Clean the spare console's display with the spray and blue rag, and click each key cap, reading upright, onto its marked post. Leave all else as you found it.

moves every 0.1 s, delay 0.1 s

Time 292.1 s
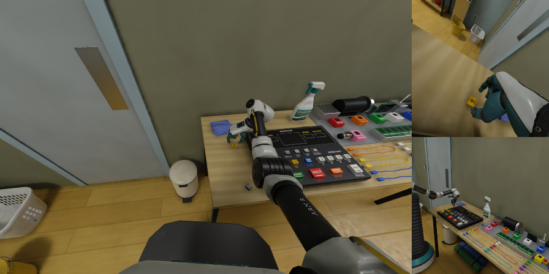C548 R542649377500600500400500507026t515518624i515575626m507544574r490540566l479539560e551597302

hold
hold
hold
R500498498
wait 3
R499508498t500505500i500495500
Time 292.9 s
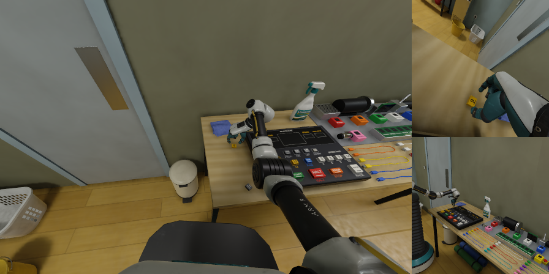C548 R542649377500600500400500507026t515518624i515575626m507544574r490540566l479539560e551597302

R500517498499501500500
R500519498t500505500i500494500
R500513499t500505500i500494500
R499506499i500494500
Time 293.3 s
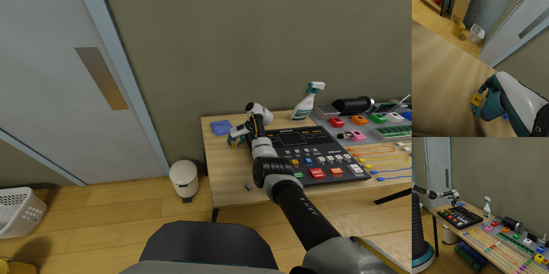C548 R543656377500600499400500508018t515524625i515569626m507544574r490540566l479539560e551596302

Rt500504500i500494500
Rt499505500i500494500
R499499498t500502499i500497499
R499499498t501507498i501493497m500500499r500500499l500500499
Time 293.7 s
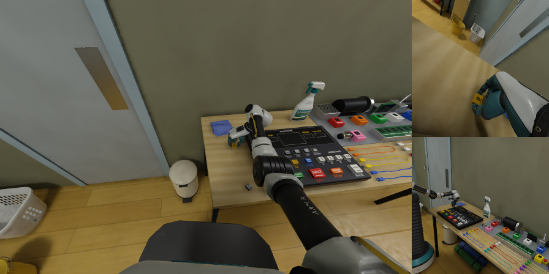C548 R543657377500600500400500507013t515526625i515565626m507544574r490540566l479539560e551596303

Rt501511497i502489496m500500497r500500497l501500497
R499495499t501512497i502489497
R499489499m500500497r500500497l501501497
R499477499m500500497r500500497l501500497
